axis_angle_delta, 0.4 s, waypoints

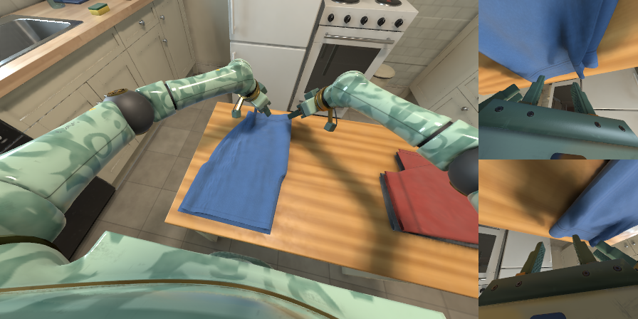R 690 -110 72, 42 39 -82, -68 74 0, 55. L 690 22 68, 41 -38 -83, 68 73 1, 52. Base. Camera 177 13 498, 52 11 -85, 20 -98 0

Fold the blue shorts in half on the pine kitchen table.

right position: 0.3 -1.0 -0.7; rotation: -0.33 0.79 -0.51 0.7
left position: 0.4 -1.4 -1.6; rotation: -0.58 -0.81 0.00 0.7
base: 0.0 0.0 0.0
